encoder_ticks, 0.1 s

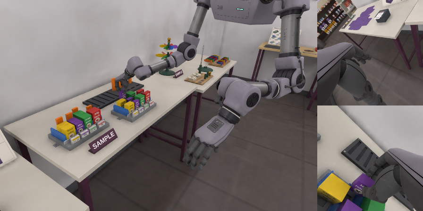R joints 11 1 66 -37 -64 70, 490 -370 124, -7 -6 -100, 52 -85 1, 18, tips 15 29 124, 22 62 125, 5 61 125, -12 42 56, -28 39 52. L joints 0 21 100 19 -62 4, 488 386 220, 0 0 -100, -100 0 0, 96, tips 15 12 123, 26 -105 124, 5 -106 125, -16 -106 122, -40 -102 103. Torso joints 740. Base. Camera 863 748 660, -44 -76 -47, -88 48 4
2169,2056,2803,1622,1318,2841,18,15,29,124,22,62,125,5,61,125,-12,42,56,-28,39,52,2047,2288,3184,2264,1341,2094,96,15,12,123,26,-105,124,5,-106,125,-16,-106,122,-40,-102,103,740,0,0,2048

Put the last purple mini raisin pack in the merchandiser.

2143,2067,2803,1636,1373,2877,3,16,39,121,21,56,123,5,57,123,-12,42,56,-27,39,52,2047,2288,3184,2264,1341,2093,96,15,12,123,26,-105,124,5,-106,125,-16,-106,122,-40,-102,103,740,0,0,2048
